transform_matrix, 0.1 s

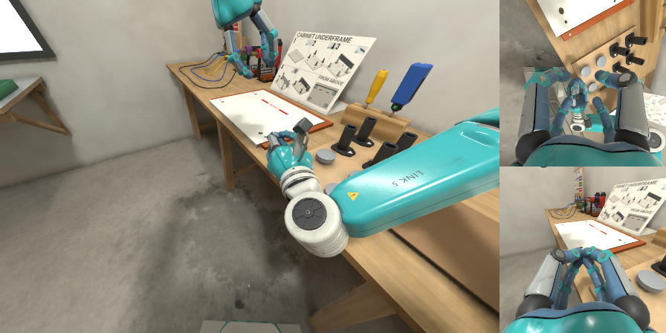R 488 -51 116, 99 14 -1, 10 -70 -71, 2, tips 0 -8 123, 7 0 123, 0 8 123, -7 0 123. L 551 2 251, 7 -41 -91, 80 -52 30, 51, tips 0 32 123, 32 0 123, 0 -32 123, -32 0 123. Base. Head 2 42. Camera 161 4 324, 74 2 -67, 3 -100 0
right matrix: 0.105 0.096 0.990 0.488 -0.699 -0.701 0.142 -0.051 0.707 -0.707 -0.006 0.116; gripper: 0.002; thumb: 0.000 -0.008 0.123; index: 0.007 0.000 0.123; middle: 0.000 0.008 0.123; ring: -0.007 0.000 0.123
left matrix: 0.598 0.799 0.066 0.551 0.745 -0.523 -0.414 0.002 -0.296 0.297 -0.908 0.251; gripper: 0.051; thumb: 0.000 0.032 0.123; index: 0.032 0.000 0.123; middle: 0.000 -0.032 0.123; ring: -0.032 0.000 0.123
base: 0.000 0.000 0.000
head: 0.034 0.733

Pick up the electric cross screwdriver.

right matrix: 0.104 0.097 0.990 0.488 -0.700 -0.700 0.142 -0.052 0.706 -0.708 -0.005 0.116; gripper: 0.000; thumb: 0.000 -0.005 0.121; index: 0.001 0.000 0.120; middle: 0.000 0.003 0.120; ring: -0.001 0.000 0.121
left matrix: 0.599 0.798 0.066 0.551 0.745 -0.524 -0.414 0.001 -0.296 0.297 -0.908 0.251; middle: 0.000 -0.032 0.122
base: 0.054 0.000 0.005
